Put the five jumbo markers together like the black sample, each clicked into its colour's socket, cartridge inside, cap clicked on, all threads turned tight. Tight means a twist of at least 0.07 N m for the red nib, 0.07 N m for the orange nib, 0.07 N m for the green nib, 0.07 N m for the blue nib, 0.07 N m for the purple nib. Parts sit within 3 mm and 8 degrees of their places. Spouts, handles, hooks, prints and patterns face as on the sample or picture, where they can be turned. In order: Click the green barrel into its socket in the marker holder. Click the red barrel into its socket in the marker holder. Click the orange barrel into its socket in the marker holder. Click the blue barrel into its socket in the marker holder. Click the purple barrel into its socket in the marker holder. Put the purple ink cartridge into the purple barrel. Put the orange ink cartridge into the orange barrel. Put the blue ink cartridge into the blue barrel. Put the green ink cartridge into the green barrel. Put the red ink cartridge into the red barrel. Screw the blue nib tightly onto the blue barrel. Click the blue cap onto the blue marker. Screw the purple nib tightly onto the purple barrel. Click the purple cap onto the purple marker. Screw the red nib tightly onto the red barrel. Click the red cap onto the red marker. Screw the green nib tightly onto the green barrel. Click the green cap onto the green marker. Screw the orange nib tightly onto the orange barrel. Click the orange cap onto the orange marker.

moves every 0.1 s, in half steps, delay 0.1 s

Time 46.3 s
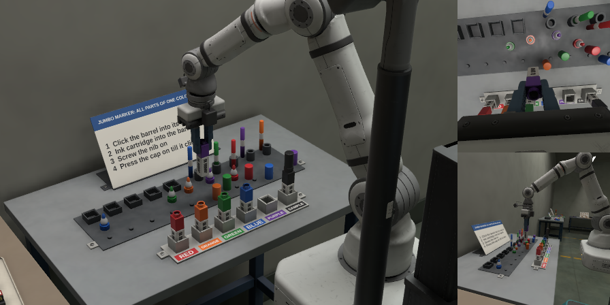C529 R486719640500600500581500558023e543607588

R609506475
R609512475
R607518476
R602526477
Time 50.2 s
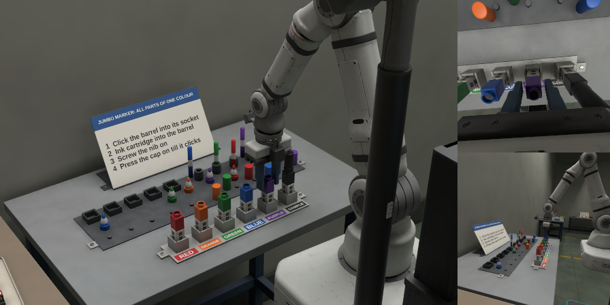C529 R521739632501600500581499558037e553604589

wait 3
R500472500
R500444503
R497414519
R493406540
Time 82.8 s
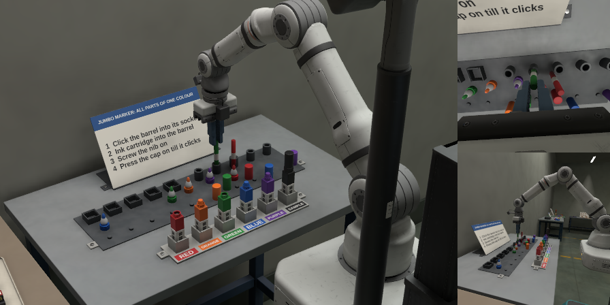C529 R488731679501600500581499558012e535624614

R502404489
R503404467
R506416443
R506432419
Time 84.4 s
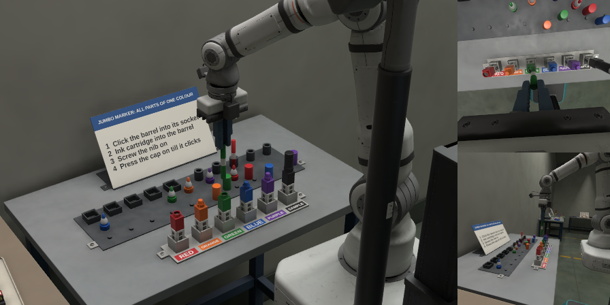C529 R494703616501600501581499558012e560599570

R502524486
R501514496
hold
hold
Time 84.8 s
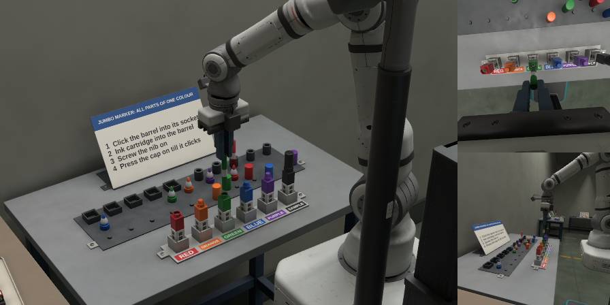C529 R494707613501600500581499558012e560599569

R499506501
R499516501
R500522500
R500522500
R500514500
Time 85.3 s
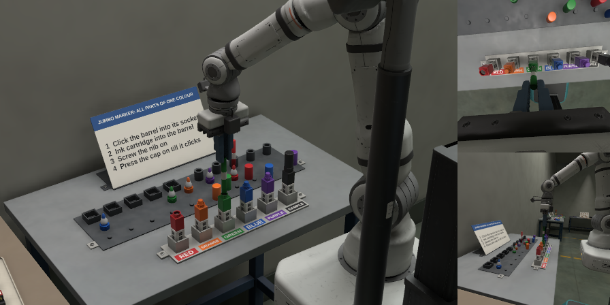C529 R494709613501600500581499558012e558599570

hold
hold
hold
R500520500
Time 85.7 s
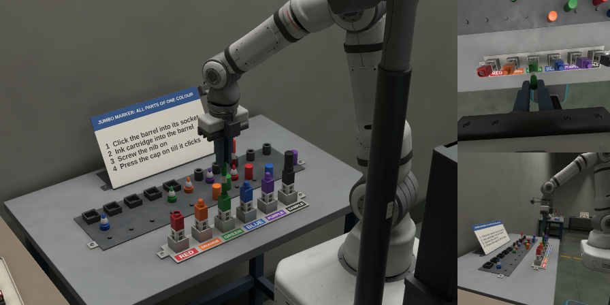C529 R494711613501600500581499558012e557599570

R500544500
R499566499
R499572499
R500568500
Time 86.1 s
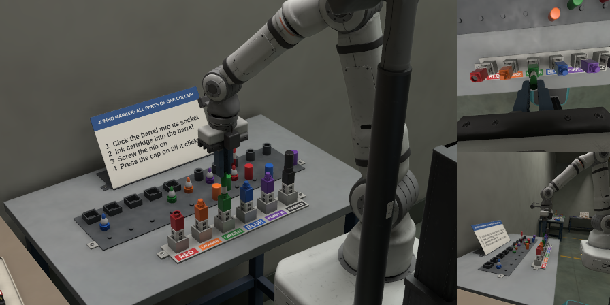C529 R494722613501600500581499558012e551601574

R500556500
R500540500
R500524500
R500510500
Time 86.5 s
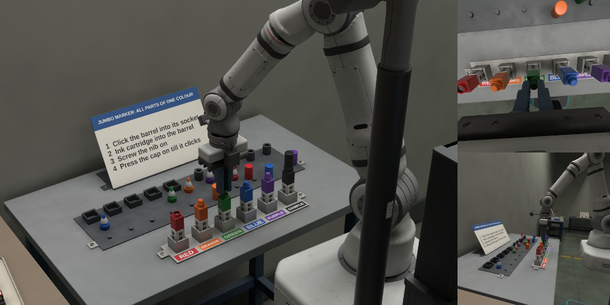C529 R494731613501600500581499558012e546603578

hold
hold
R500500500500500500514
hold
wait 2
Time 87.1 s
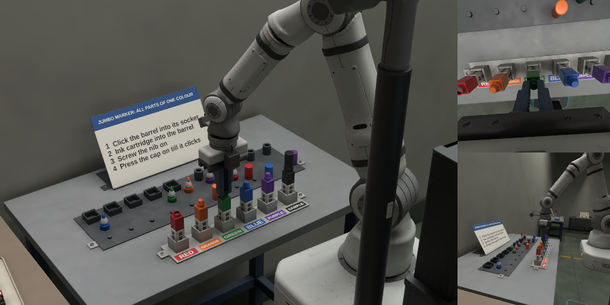C529 R494732613501600500581499558019e545603578

hold
hold
hold
hold
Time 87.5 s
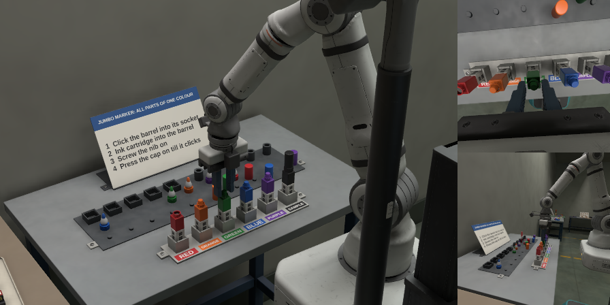C529 R494732613501600500581499558026e545603578

hold
hold
hold
R500476503
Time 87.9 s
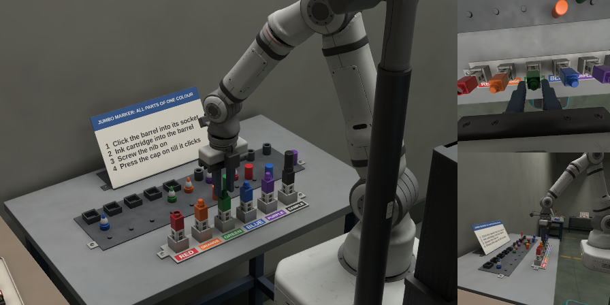C529 R494732613501600500581499558026e545603578

R502454510
R505440539
R507448572
R508466597
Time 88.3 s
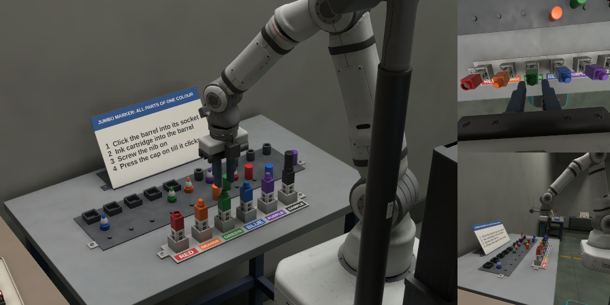C529 R494723618501600500581499558026e550602577

R510482604
R510494607
R509502609
R509506609
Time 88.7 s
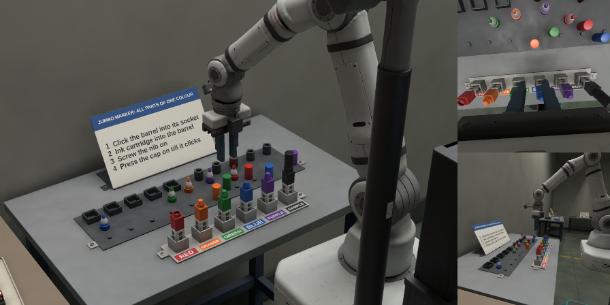C529 R496720639501600499581500558026e548605587

R510506607
R510508607
R510512607
R509520606
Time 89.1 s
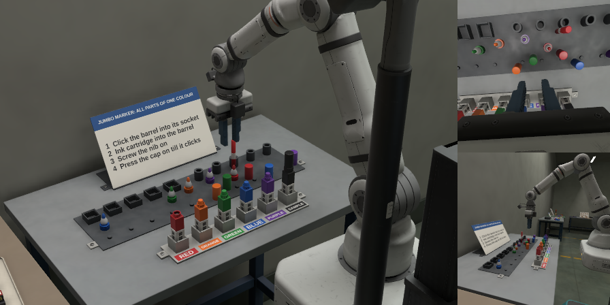C529 R498721660501600499581500558026e544612601

R509524600
R509530582
R507532561
R503530532
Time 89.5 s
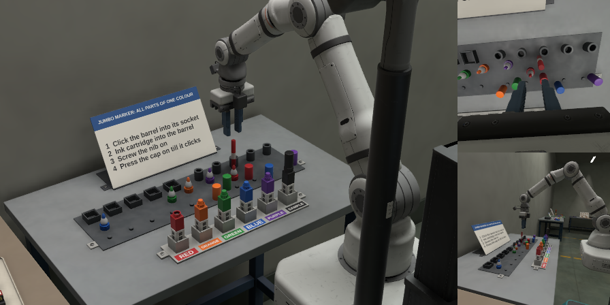C529 R500727679501600499581500558026e542620613

R501522514
R500512503
hold
hold
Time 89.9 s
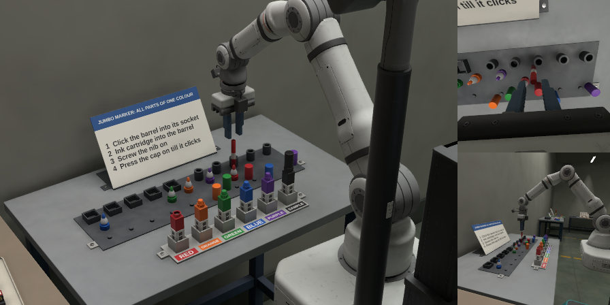C529 R500730682501600500581500558026e541622615

hold
R501510499
R501520499
R501526499
R500520500
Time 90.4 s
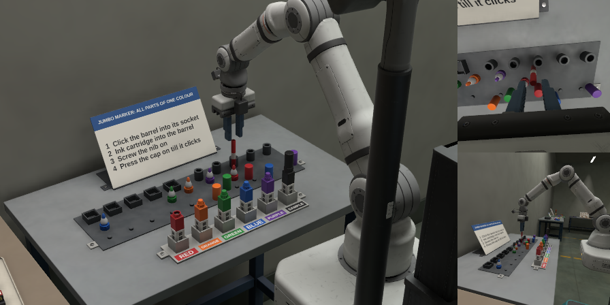C529 R500733682501600500581500558026e540623616

R500512500
hold
hold
R499500499500500500484
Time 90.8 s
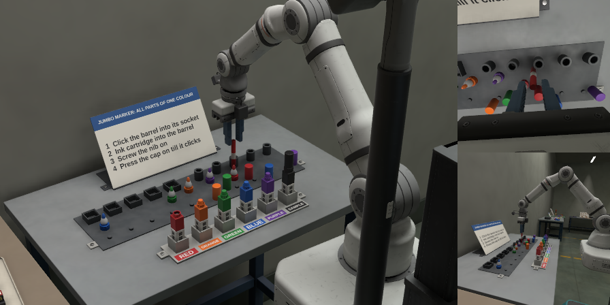C529 R500735682501600500581500558026e540623616

hold
R500500500
hold
hold
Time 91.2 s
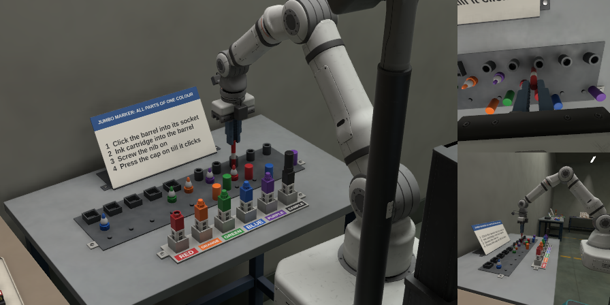C529 R500735682501600500581500558012e540623616

hold
R499472499
R498444493
R490418475
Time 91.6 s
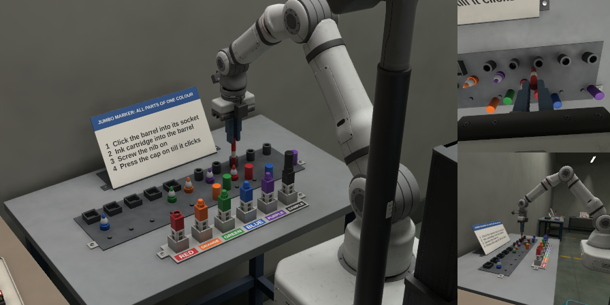C529 R500730682501600500581500558012e541621614

R482414448
R471422425
R466436409
R463454401
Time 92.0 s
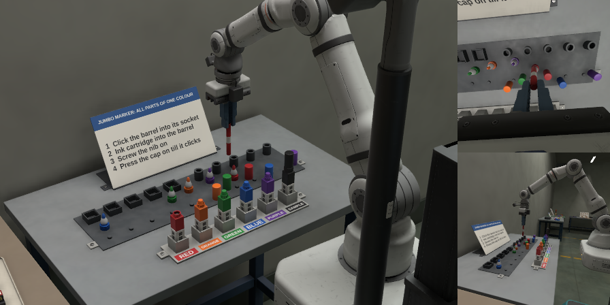C529 R495715668501600500581499558012e543612602

R460466396
R460472393
R458476391
R458478391
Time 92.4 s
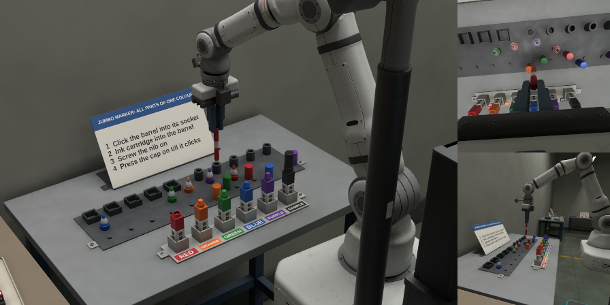C529 R488709650501600500581499558012e544608592

R458480391
R458480391
R458480391
R458484391
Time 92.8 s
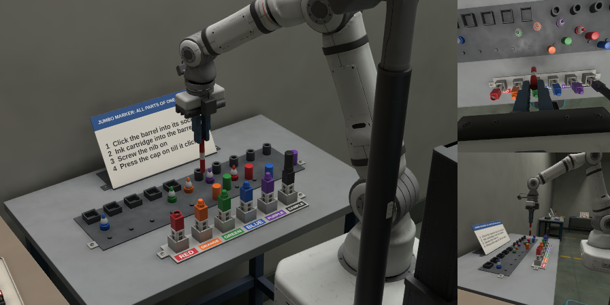C529 R480705628501600501581499558012e546604581

R458486391
R460492390
R460498393
R466506409
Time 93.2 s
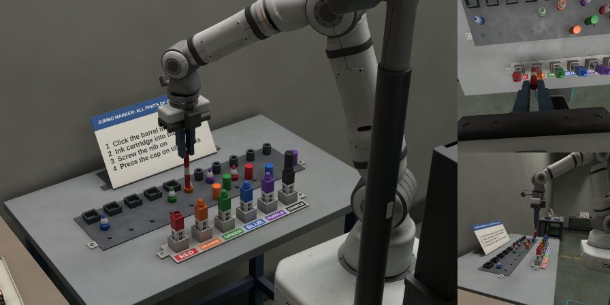C529 R470703604501600501581499558012e546602571

R473514432
R484518461
R491520481
R497512494
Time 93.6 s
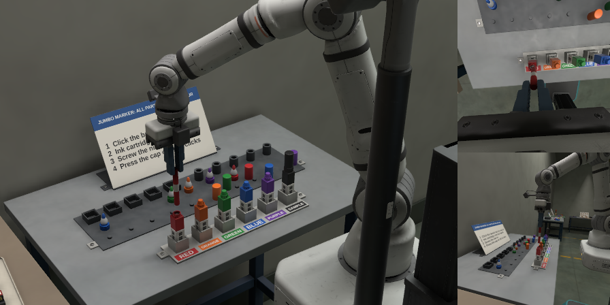C529 R466706594501600501581499558012e544602569

hold
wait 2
R500500500
R500504500
R501512499
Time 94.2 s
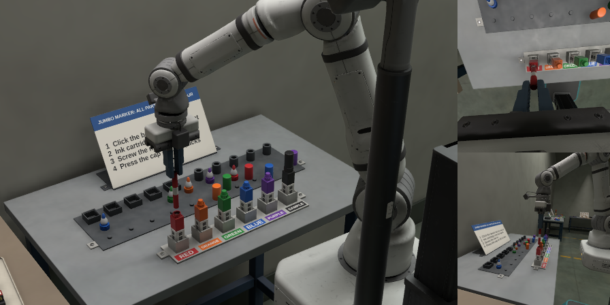C529 R466707594501600500581499558012e544603569

R501520499
R500522500
R500518500
hold
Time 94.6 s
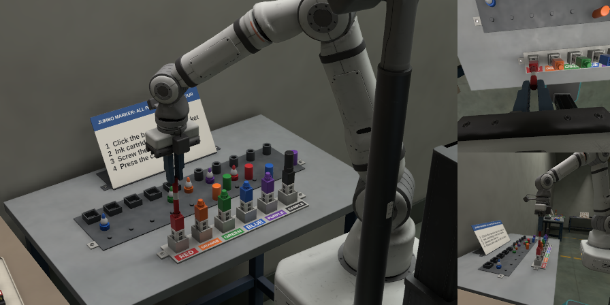C529 R466711594501600500581499558012e542603569

hold
R500500500
hold
R500504500
R500520500
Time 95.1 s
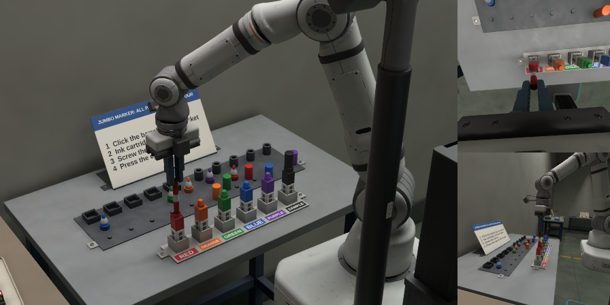C529 R467712594501600500581499558012e542603569

R500542500
R500564500
R499572501
R500568500
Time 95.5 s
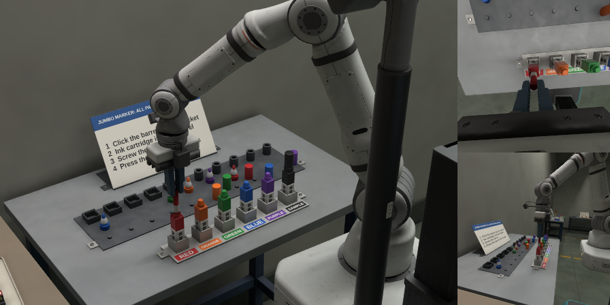C529 R467723594501600500581499558012e536606571

R500556500
R500538500
R500524500
R500510500
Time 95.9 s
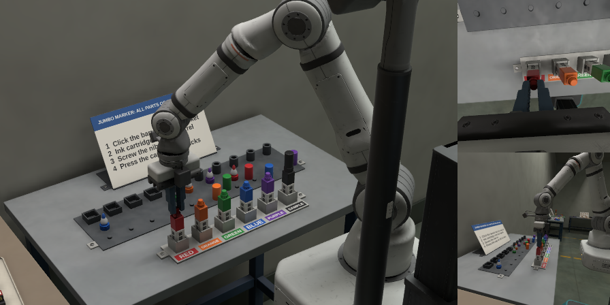C529 R466732594501600500581499558012e531608573

hold
hold
R500500500500500500514
hold
hold
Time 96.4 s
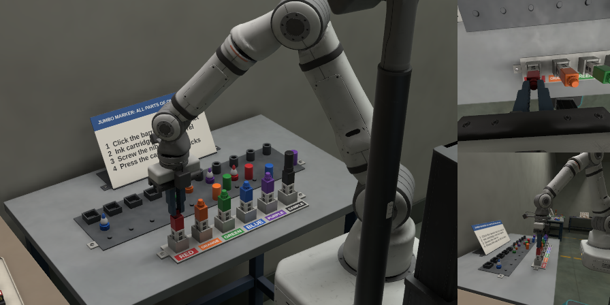C529 R467732594501600500581499558015e531609573

hold
hold
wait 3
R499474501500498500500
R494446503500492500500
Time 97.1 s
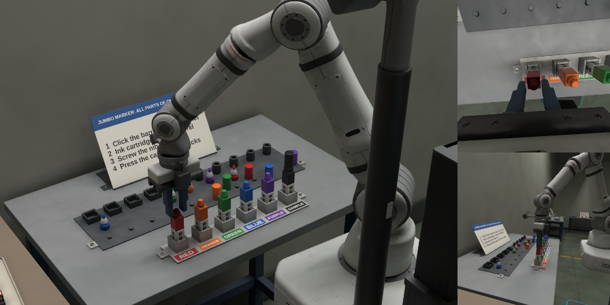C529 R467732594501600500581499558026e531608573

R472430513500472500500
R447438522500448500508
R424472533500430500500
R417504538500420500500
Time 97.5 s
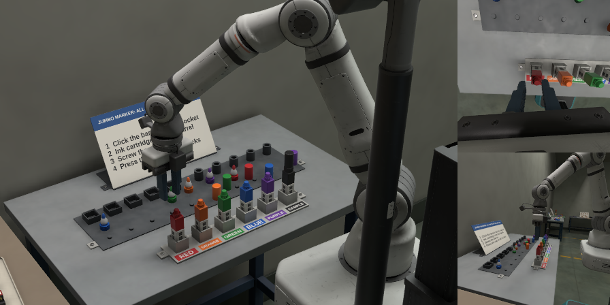C529 R459719597501600500564499576029e531608573

R414528538500416500500
R411536538500416500500
R413542539500416500500
R414544538501416501500
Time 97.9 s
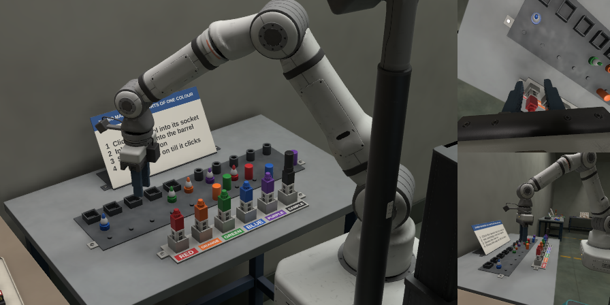C529 R444724604501600500520500598034e519616578

R414552538501414501500
R417556535501418501500
R432558530500434500500
R451554521499452501500
